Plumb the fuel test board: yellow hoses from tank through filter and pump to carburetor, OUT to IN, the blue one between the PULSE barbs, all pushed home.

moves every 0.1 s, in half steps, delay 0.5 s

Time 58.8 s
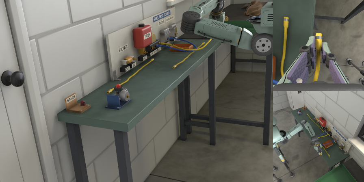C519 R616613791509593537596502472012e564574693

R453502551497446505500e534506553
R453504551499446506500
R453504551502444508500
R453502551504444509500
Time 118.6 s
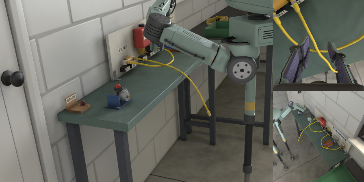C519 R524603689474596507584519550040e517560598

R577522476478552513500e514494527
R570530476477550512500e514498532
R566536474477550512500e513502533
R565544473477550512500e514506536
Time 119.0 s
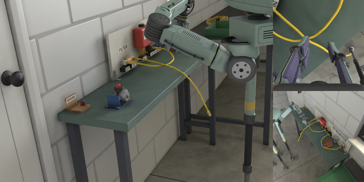C519 R543604684467594507594532512040e518560603

R561552471475550511500e514512539
R556556473475548511500e516514540
R551564472475548511500e517518542
R548572470473548510500e519522546
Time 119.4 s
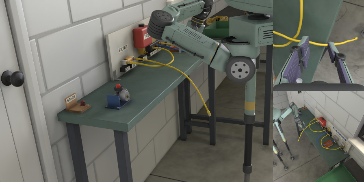C519 R558610679460592506587540471040e521560609

R546578469472548511500e525512548
R543584467471548510500e529514550
R540588468471548510500e530526555
R537588469471546510500e531540558
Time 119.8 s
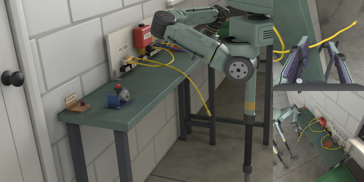C519 R570622673454589505566538435040e525562618

R537590469471546510500e536548561
R537590469469546509500e545550562
R537588469469544509500e550544560
R536584470469542509500e557540557
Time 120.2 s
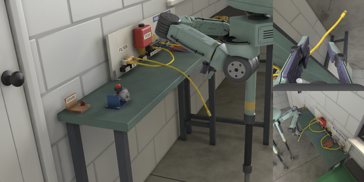C519 R580640666448585504535525410040e531566629

R530566476475532506500e551532544
R522550483481524505500e542520532
R512530488489514503500e529502517
R505512496496506500500
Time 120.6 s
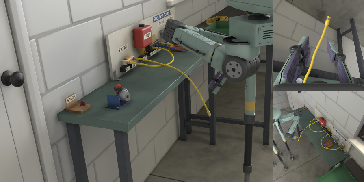C519 R588660659442581503500504400040e540577643

hold
R500498500
hold
hold
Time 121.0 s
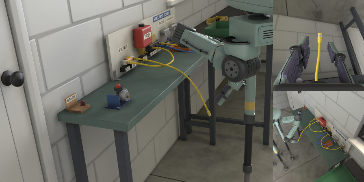C519 R593671655439579503481488402040e550581651

R483508501499500497500
R464516502501498494492
R447522503501498491500
R441526505501498491500e439496457
R450526505500498493500e458496466
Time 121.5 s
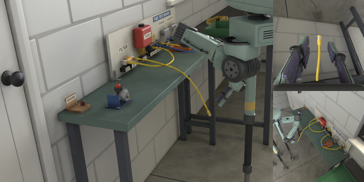C519 R593671655439579503480488403040e550581651

R463520504e474500477
R483510501
hold
R500500500
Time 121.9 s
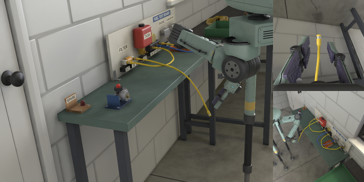C519 R584675656443582502481489402033e540581644

hold
hold
R495508501
R488516500499500497500
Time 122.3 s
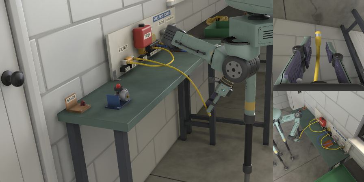C519 R578679656445583502481489402032e536581641

R488518500
R490516501499500497500
R495510501499500497500
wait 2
R500498500500500500468
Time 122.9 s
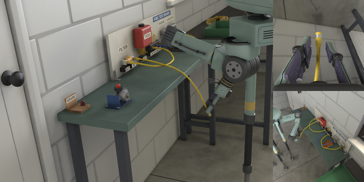C519 R576681656446584501481489402032e534582640

hold
hold
hold
hold
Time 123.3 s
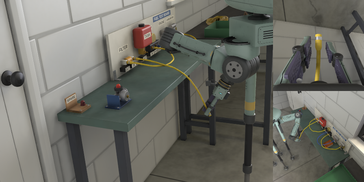C519 R575683656447585501481489402032e533583639

hold
hold
hold
hold
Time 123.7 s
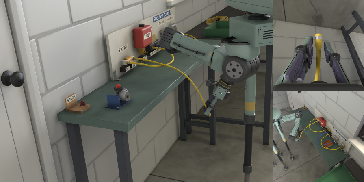C519 R575682656447585501481489402016e533583639

hold
R499486506508494495500
R498468515516488489500
R497448524523480481500e460462446
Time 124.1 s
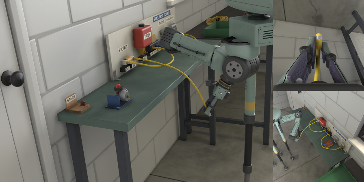C519 R575682656447585501481489402012e533583639

R496436530529472475500e455456431
R495426536532468470500e448466415
R494422538533466468500e438508409
R494422538531466467500e441524411
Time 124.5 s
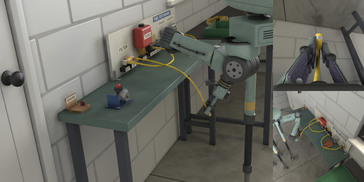C519 R575680657449586503484493402012e530581635

R495424536529466466500e456512418
R496422537528464465500
R495420539524464463500
R494422538522466462500
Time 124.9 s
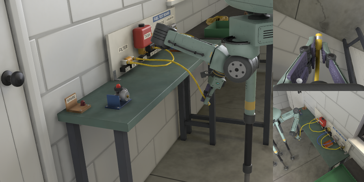C519 R574666664464592513505516401012e519575618

R494422538521466461500
R494424538517464459500e484520456
R493424540516464458500
R490426541514462462500
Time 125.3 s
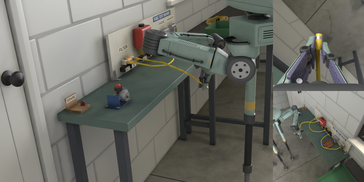C519 R574649672483595526537531412012e511578602

R487432541510460464500
R482440543506456466500
R473448545502454469500e502492504
R468458546498450476500e508476514
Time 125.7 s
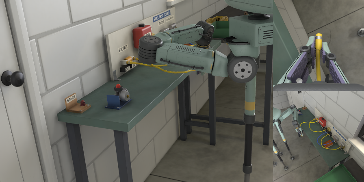C519 R572632680502593538567527430012e507583592

R463468546494448483500e511466521
R458482543492446490500
R454492542490444497500
R452498541492444502500
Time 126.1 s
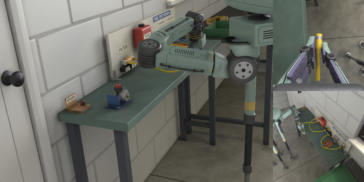C519 R569618689513588546590509456012e507584591

R450502540492444505500e527456537
R449502539496444507500e525476545
R450502540499446506500e520498549
R451504539502446508500e522494548
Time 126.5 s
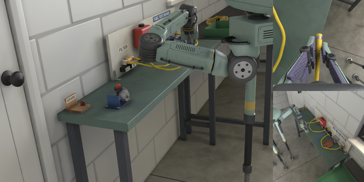C519 R560612699505589546600497494012e510576597

R451504539504444509500e528484547
R449504539508444510500e525500548
R445508537510446511500e519520546
R434520528512450512500
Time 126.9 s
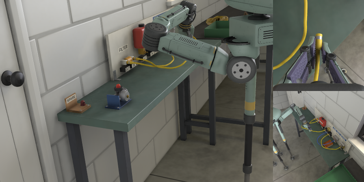C519 R549612708485591540593500535012e515571607

R428526523512456512500
R441526514511468509500
R455522508510476506500
R476512505
